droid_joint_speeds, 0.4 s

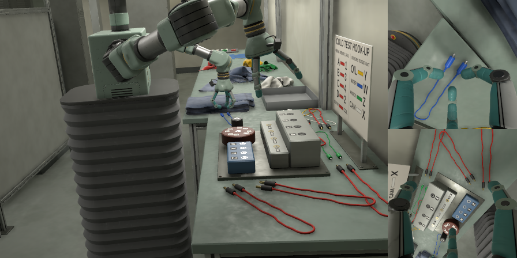R joints 121 56 -103 116 130 -106 -78, 475 -289 318, 26 -4 -97, -95 17 -26, 142, tips 0 -82 147, 71 41 147, -71 41 147. L joints 93 71 -119 86 115 -76 -78, 439 522 46, -1 0 -100, 40 92 0, 36, tips 0 26 133, 23 -13 133, -22 -13 133. Torso joints 404. Base. Camera 182 -1459 561, 4 95 -29, 99 -7 -8

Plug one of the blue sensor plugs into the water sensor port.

[0.00, 0.00, 0.00, 0.00, 0.00, 0.00, 0.00, 0.00, 0.000, 0.000, 0.000, 0.000, 0.000, 0.000, 0.000, 0.000, 0.000, -0.21, -0.02, 0.01, -0.09, -0.10, 0.24, -0.11, 0.75, 0.000, 0.000, 0.000, 0.000, 0.000, 0.000, 0.000, 0.000, 0.000, 0.000, 0.000, 0.000, 0.000]
